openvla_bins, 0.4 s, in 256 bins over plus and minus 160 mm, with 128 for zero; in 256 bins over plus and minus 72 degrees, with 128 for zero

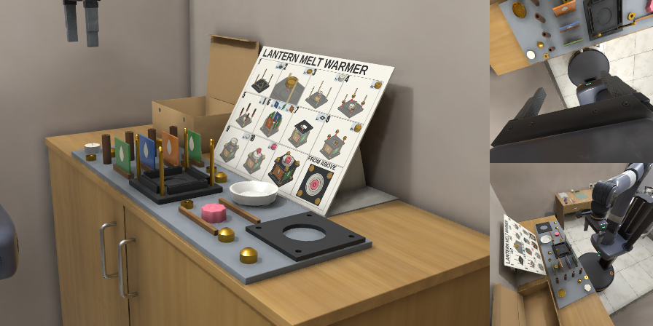R -325 -250 1221, -1 96 28, 55 24 -80, 110. Base. Camera 414, 1 -96 -29

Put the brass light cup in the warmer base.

148 139 178 128 128 128 162 128 128 128
